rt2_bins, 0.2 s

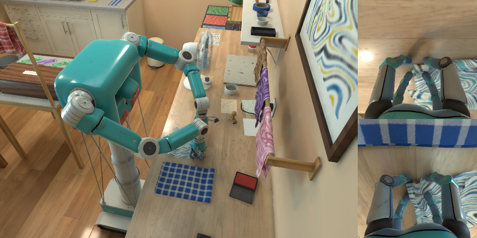R 482 -42 923, -1 0 -100, -71 70 1, 44, tips 0 -29 123, 28 0 123, 0 28 123, -29 0 123. L 468 133 923, 0 0 -100, 72 -70 0, 34, tips 0 24 123, 23 0 123, 0 -23 123, -23 0 123. Base. Camera 582 -909 2011, -16 71 -69, 98 22 -1

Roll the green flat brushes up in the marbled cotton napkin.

0 128 128 128 128 128 128 187 128 133 128 124 128 128 128 124 128 131 128 128 128 128 128 128 128 128 204 128 124 128 125 128 128 128 131 128 131 128 128 128 128 128
